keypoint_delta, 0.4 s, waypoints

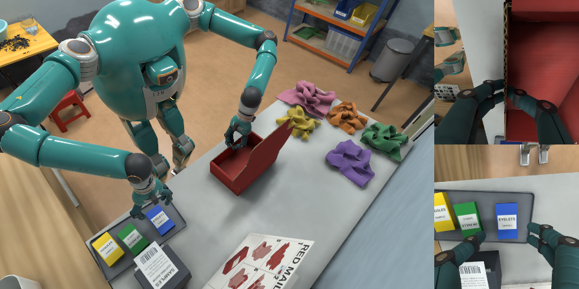R -187 748 320, -1 100 -1, 73 1 68, 66, tips 0 -42 145, 12 41 146, -12 41 147. L 80 799 607, -21 96 -17, 68 1 -74, 0, tips 0 6 144, 12 -8 146, -12 -7 146. Base. Camera 1633, 1 79 61, 100 -2 0

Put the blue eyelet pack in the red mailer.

R501514498t500500500i500500500m500500500 L500500500500501500500501500t500485493i500512495m500513495 B500500500
